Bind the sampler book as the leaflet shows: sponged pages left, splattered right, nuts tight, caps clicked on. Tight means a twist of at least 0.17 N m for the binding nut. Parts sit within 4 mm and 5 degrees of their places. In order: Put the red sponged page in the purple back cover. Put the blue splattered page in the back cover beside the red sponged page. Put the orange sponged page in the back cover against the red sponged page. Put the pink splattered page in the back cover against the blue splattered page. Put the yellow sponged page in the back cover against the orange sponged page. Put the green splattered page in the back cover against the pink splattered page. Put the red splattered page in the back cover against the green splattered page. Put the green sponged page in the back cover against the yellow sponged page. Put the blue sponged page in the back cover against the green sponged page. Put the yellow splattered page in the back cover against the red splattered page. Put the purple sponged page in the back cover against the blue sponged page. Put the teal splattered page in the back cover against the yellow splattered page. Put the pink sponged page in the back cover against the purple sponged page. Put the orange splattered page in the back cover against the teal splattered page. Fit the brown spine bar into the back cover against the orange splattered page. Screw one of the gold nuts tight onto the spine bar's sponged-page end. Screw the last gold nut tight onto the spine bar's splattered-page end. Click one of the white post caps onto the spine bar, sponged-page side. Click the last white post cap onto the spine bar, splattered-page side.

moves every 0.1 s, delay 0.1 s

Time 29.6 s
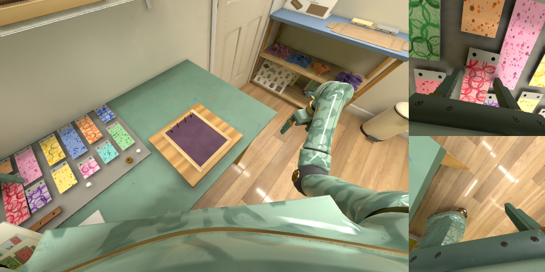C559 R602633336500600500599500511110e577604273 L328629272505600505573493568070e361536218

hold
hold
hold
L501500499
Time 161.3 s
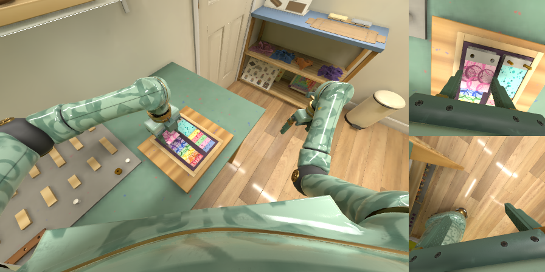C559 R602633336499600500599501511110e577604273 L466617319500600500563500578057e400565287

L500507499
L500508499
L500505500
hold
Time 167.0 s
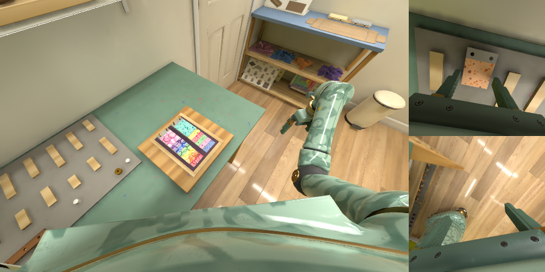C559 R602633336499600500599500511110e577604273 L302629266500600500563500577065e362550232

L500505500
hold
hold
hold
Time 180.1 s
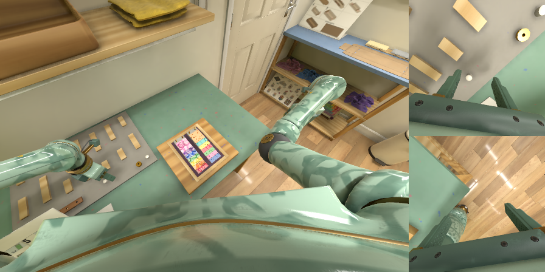C559 R601633344500600500599500512110e551592294 L394647287500600500591500459063e362553234

L460502466500513500500
L461503464499514500500
L462503464499516500500
L463502465500516500500
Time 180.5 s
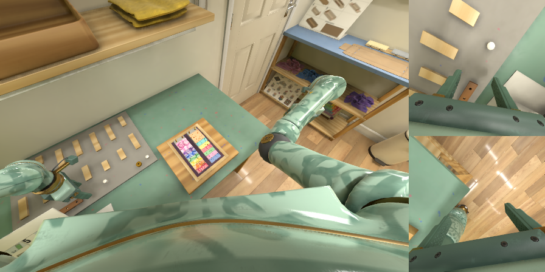C559 R601633344500600500599500512110e551592294 L376648272500600500581500441063e360541223

L466501468500515501500
L473501474500512501500
L483501483500507500500
L490500490500504500500
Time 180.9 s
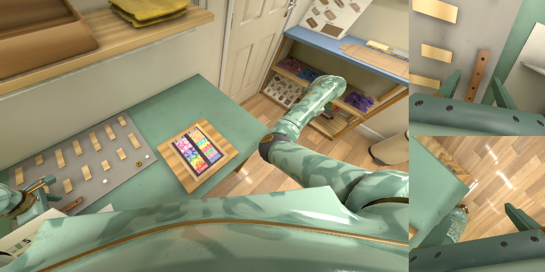C559 R601633344500600500599500512110e551592294 L361649258500600500566500425063e361533218

L496500496
hold
hold
hold
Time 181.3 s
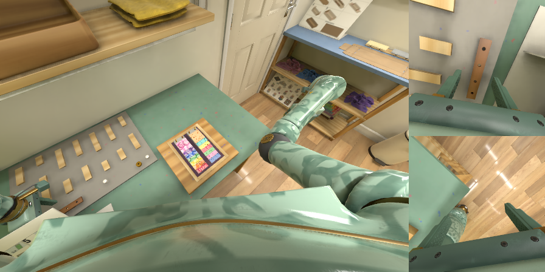C559 R601633344500600500599500512110e551592294 L359649256500600500563500422063e361532218

L500503500500500500468
L500506500
L501508499
L501509499
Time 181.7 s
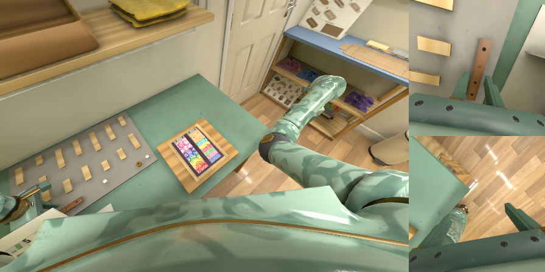C559 R601633344500600500599500512110e551592294 L359651256500600500563500422031e361533218

L500509499
L500507500
L500506500
L500505500
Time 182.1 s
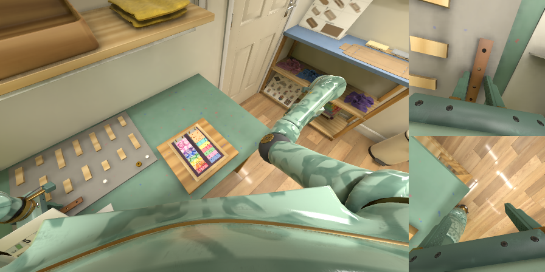C559 R601633344500600500599500512110e551592294 L359655255500600500563500422031e361536219

L500503500
hold
hold
L500499500500500500469
hold
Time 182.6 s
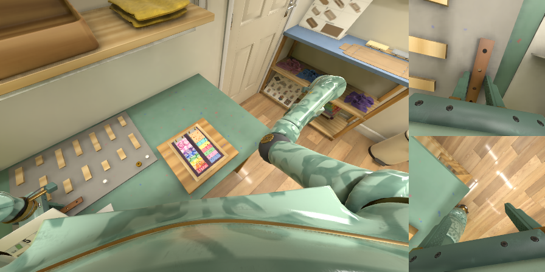C559 R601633344500600500599500512110e551592294 L359656255500600500563500422031e361537220

hold
hold
L501499499
L501493499
L501486500
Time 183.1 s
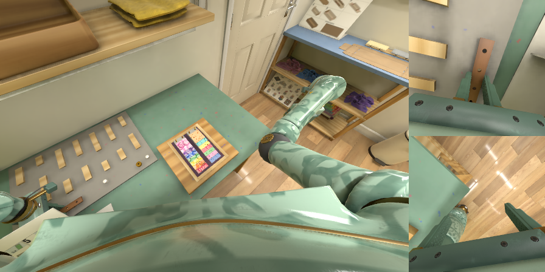C559 R601633344500600500599500512110e551592294 L359656255500600500563500422023e361537220

L505480504
L513477509
L524482516
L534489522
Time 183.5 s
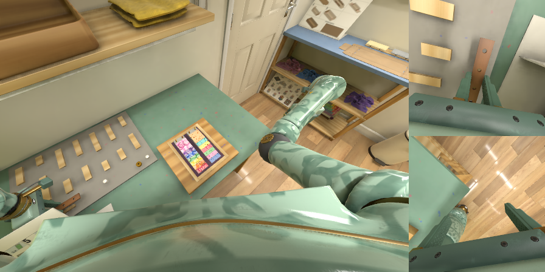C559 R601633344500600500599500512110e551592294 L363647258500600500563500422023e361532218

L541492528
L544492530
L546492529
L546492529
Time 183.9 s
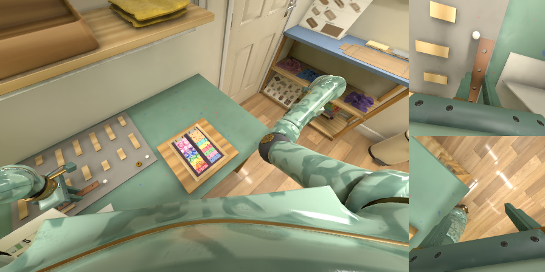C559 R601633344500600500599500512110e551592294 L381643270500600500563500422023e360536221

L547492529
L547492528
L547493527e507530531
L547495527
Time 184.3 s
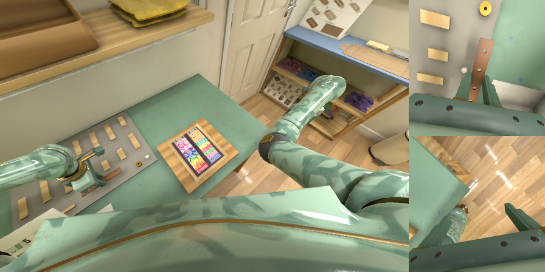C559 R601633344500600500599500512110e551592294 L401640283500600500563500422023e361549230

L548497527
L549498526
L549499525
L549499524
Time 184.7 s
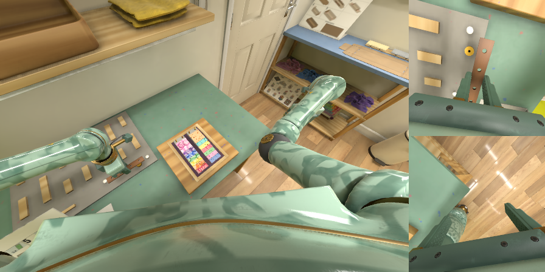C559 R601633344500600500599500512110e551592294 L423638294500600500563500422023e368563246

L549500524
L549500523
L550500523
L550500522
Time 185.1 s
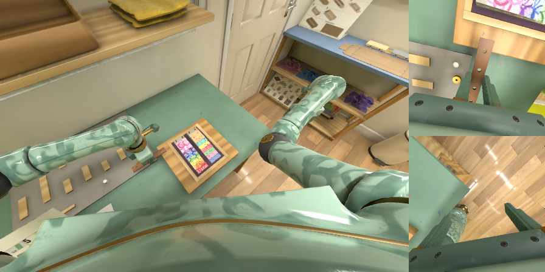C559 R601633344500600500599500512110e551592294 L444638305500600500563500422023e381574265

L550500521
L551500521501500499500
L550500520
L550501520
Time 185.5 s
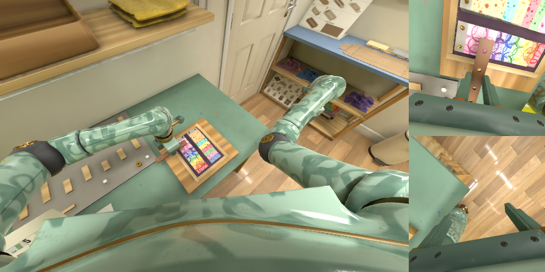C559 R601633344500600500599500512110e551592294 L467639314500600500563500422023e399578280

L547502518
L542501516
L530501511
L518501507
